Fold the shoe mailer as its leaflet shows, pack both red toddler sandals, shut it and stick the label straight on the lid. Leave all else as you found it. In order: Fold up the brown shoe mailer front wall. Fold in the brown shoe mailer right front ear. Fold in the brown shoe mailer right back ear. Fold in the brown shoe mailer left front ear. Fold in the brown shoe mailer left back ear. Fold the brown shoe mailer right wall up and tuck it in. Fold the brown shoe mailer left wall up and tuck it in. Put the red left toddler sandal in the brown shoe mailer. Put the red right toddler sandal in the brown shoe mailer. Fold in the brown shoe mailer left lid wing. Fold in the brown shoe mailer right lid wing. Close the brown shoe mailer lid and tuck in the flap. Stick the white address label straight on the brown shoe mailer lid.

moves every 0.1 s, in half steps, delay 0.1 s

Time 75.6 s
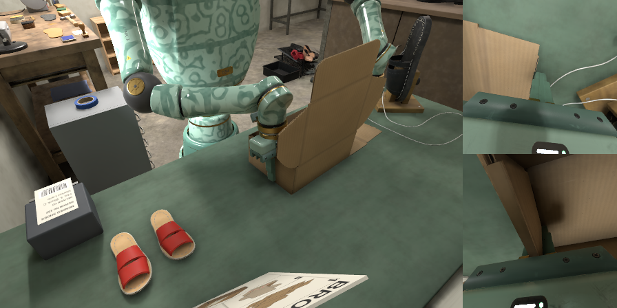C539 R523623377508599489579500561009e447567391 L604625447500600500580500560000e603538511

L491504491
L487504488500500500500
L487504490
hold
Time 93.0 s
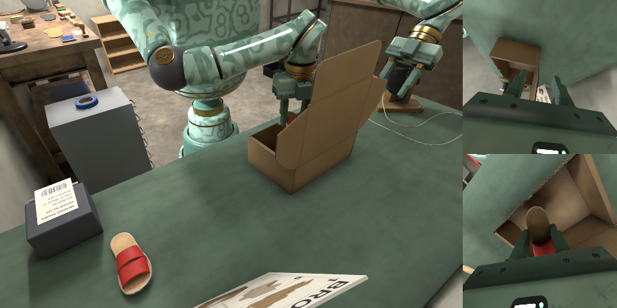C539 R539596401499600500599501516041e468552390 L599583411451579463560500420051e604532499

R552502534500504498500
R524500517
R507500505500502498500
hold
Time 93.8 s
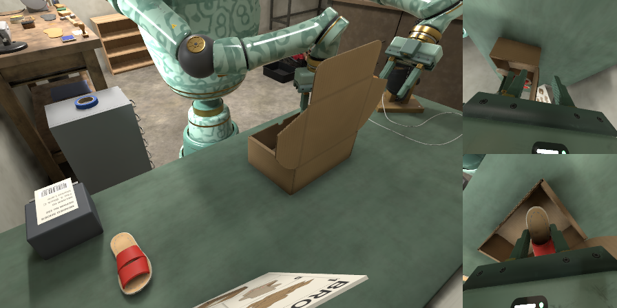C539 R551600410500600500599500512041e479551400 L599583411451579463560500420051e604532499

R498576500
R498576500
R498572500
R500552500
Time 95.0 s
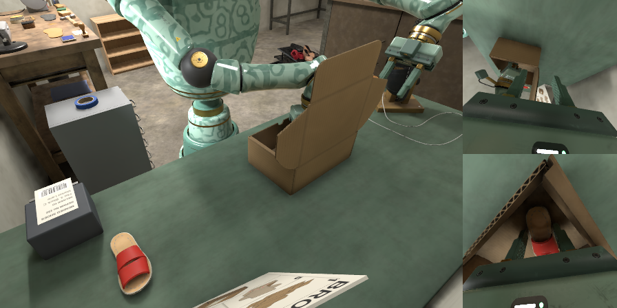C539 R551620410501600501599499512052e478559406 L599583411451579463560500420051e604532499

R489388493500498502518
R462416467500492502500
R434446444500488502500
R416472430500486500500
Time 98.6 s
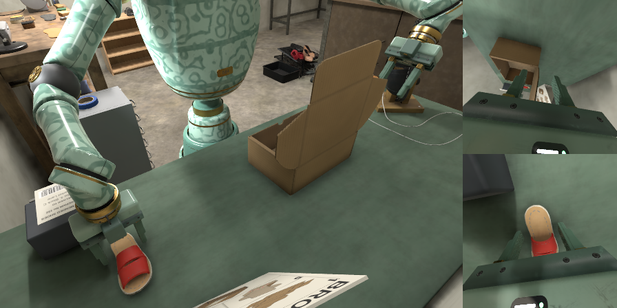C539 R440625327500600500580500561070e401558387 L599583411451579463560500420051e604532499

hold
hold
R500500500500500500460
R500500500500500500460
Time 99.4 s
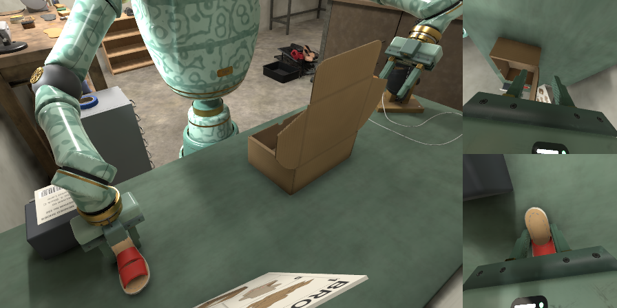C539 R440626327500600500580500561042e402559387 L599583411451579463560500420051e604532499

R500450502500500500490
R504420502500500500490e481478494
R505406505
R507426507
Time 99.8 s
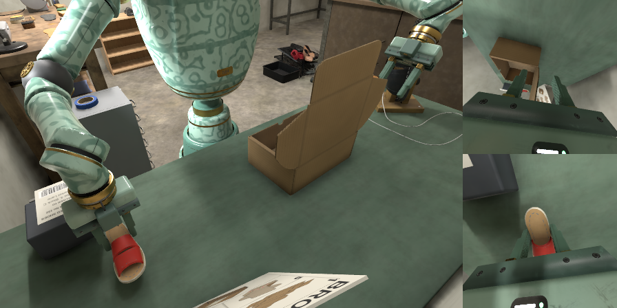C539 R440613327500600500579500561041e399556386 L599583411451579463560500420051e604532499

R509458507
R507482505
hold
hold
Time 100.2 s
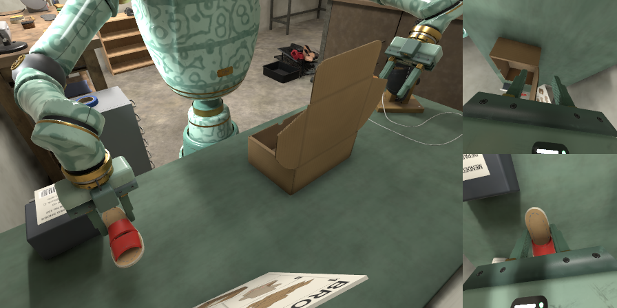C539 R442605328500600500580500561041e397552385 L599583411451579463560500420051e604532499

hold
R539490531498508500500
R577482563498514500500
R590480575500516500500
R590480575502516498500
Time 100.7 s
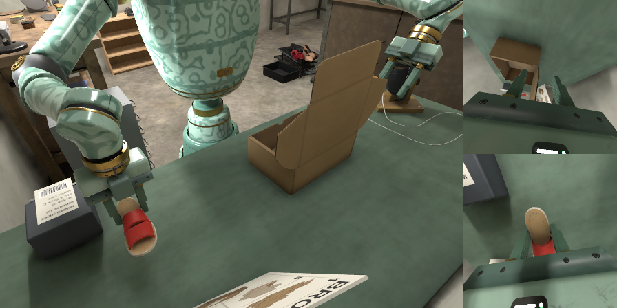C539 R450603335499600499583501556041e397553385 L599583411451579463560500420051e604532499

R590480573502516498500e537510490
R590480573500516500500e546510487
R592480575500516500500e552506484
R590480575500514498500e558502485
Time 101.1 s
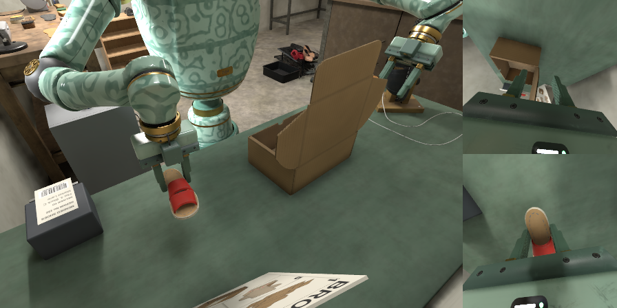C539 R470599351500600500589500546041e405554382 L599583411451579463560500420051e604532499

R590482573500514498500e566500486
R590484571500516500500e574498485
R593490569500516500500e582500489
R597496568500516498500e589502498
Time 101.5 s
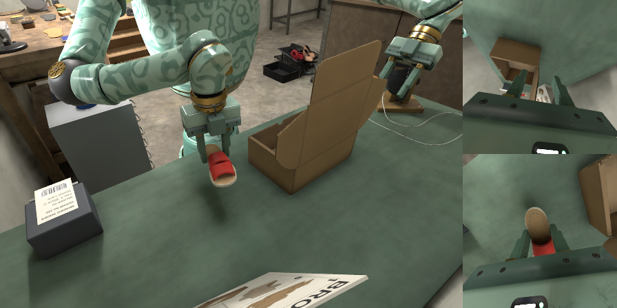C539 R490595367500600499594501535041e420554379 L599583411451579463560500420051e604532499

R599500566500514498500e594504507
R597504564500514498500e595506513
R598506562500514498500e596504521
R598506562500514498500e597502527
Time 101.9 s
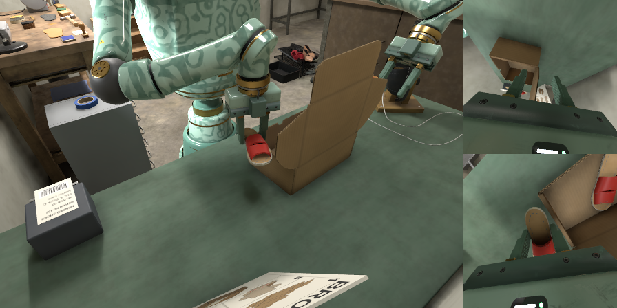C539 R511595382500600500597500524041e440555380 L599583411451579463560500420051e604532499

R592504559500514498500e591500533
R581504552500512498500e580500536
R554502535500508498500
R526502517
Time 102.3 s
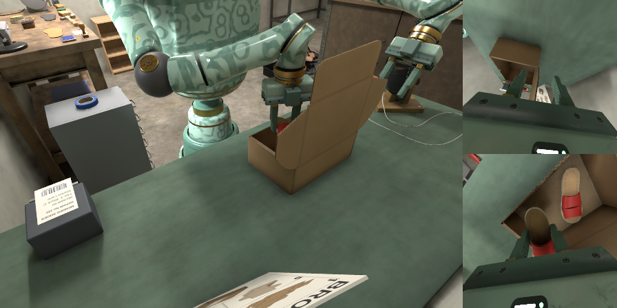C539 R531597395499600500599501514041e460554387 L599583411451579463560500420051e604532499

R507502505
R500500502
hold
hold
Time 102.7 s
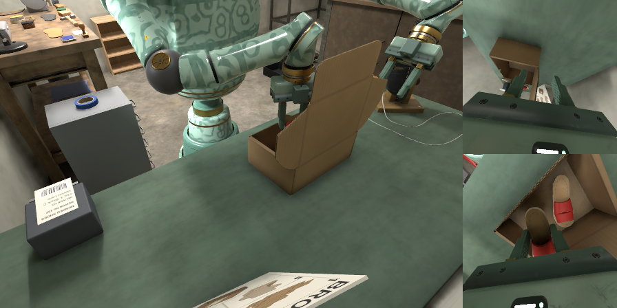C539 R535597397500600500599500513041e463554389 L599583411451579463560500420051e604532499

R498532500
R498566500
R498578500
R500576500498500500500
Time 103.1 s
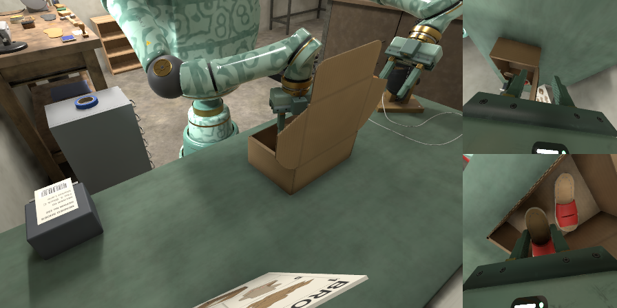C539 R535606397500600501599500513041e463558391 L599583411451579463560500420051e604532499

R500574500
R498570500
R498554500
R498530502500500500511
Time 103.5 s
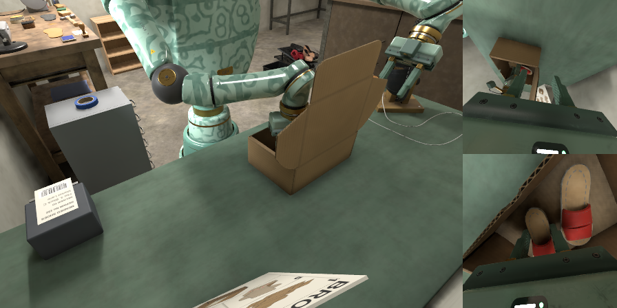C539 R535622397500600500599500513041e462565396 L599583411451579463560500420051e604532499

R500512502
hold
hold
R500492500
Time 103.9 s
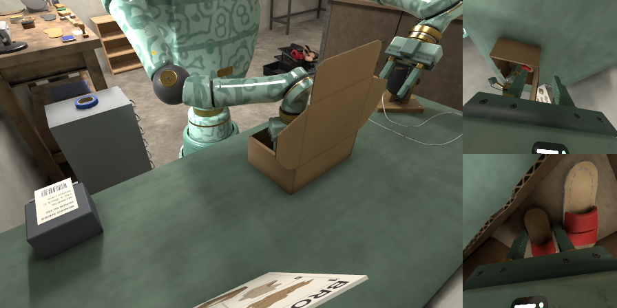C539 R535625397500600500599500513051e462566398 L599583411451579463560500420051e604532499

R500450500
R500404500
R500384500500500498500
R495386495498496498500
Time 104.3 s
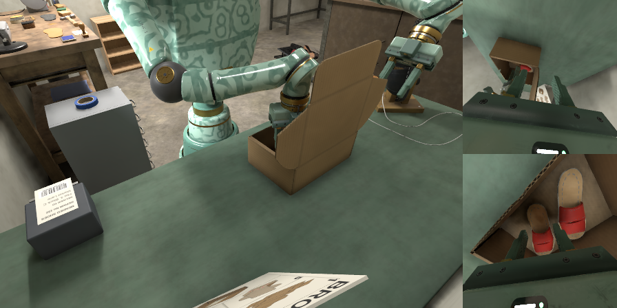C539 R535611397500600500599500513052e462563395 L599583411451579463560500420051e604532499

R480414484497476492500
R463446470494456485500e445500471
R452470462492446483500e428520481
R450486460492444481500e421526491
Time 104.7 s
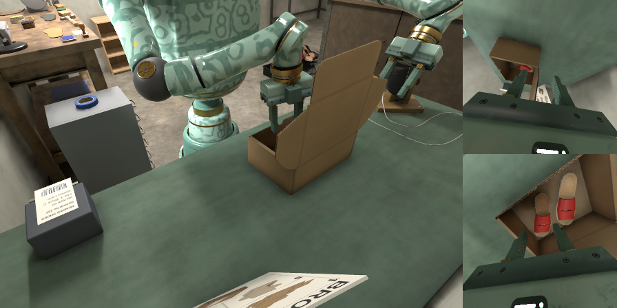C539 R529595392510599497593492535052e456558387 L599583411451579463560500420051e604532499

R452492462492442481500e418528496
R454492462492442481500
R452494464492444481500
R452494464490444481500
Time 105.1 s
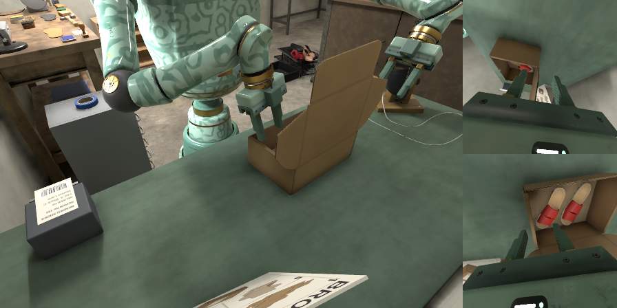C539 R519593384526597499568483572052e438563386 L599583411451579463560500420051e604532499

R454492464490444479500
R456490465492444479500e434510510
R460490465492442481500e448506510
R468490464490442481500
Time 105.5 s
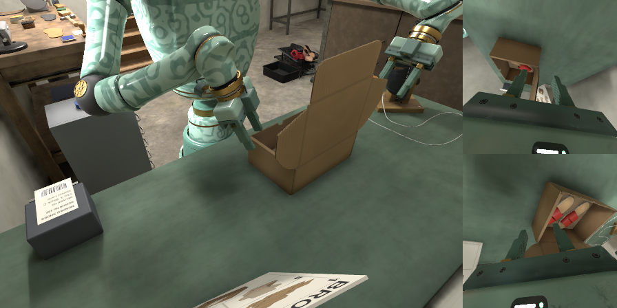C539 R509591376540591507529481594052e422566387 L599583411451579463560500420051e604532499

R480488461490444479500
R487486460492444479500
R489486458490442481500
R493484459490442479500e519492490
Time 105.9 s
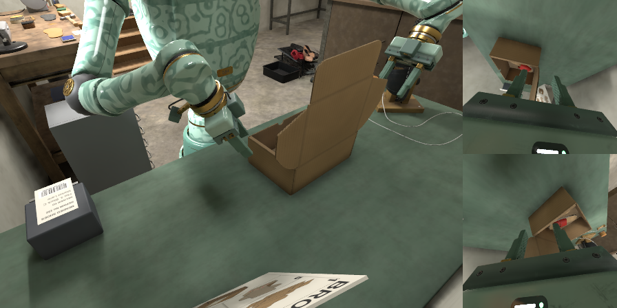C539 R505589367548585520484486598052e417565387 L599583411451579463560500420051e604532499

R497484457490444479500e532490486
R503484454490448481500e543480479
R527482445494462485500e566468473
R549482441497478492500e584462474
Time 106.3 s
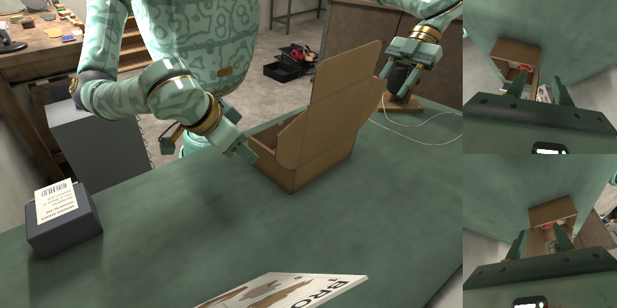C539 R505585356550579535446497584052e423562384 L599583411451579463560500420051e604532499

R543488461496490498500
R522494482
R505496493498500500500
hold
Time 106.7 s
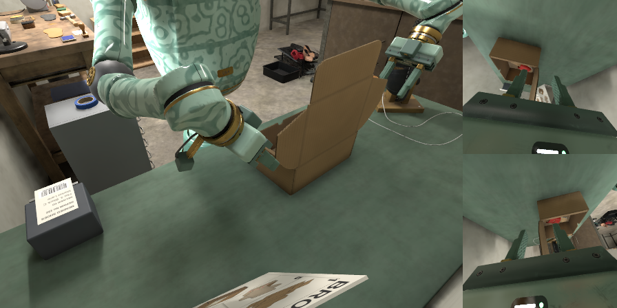C539 R512583349549579538439500579052e436555379 L599583411451579463560500420051e604532499

hold
hold
R521500510 L480500486
R540500521500502500492 L461498469498502500493e497496477
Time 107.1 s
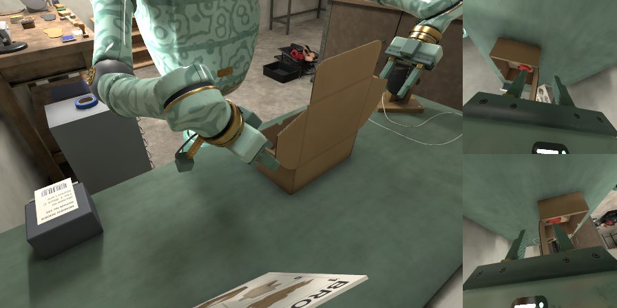C539 R513583349549579537439500580052e437555379 L599583411451579463560500420051e604532499

R544500523 L460498467e495496477
R537500524500502500460 L463498474500500500460
R520498518498502500460 L475498487500500500460
R503498508498500500486 L490498499500500500486
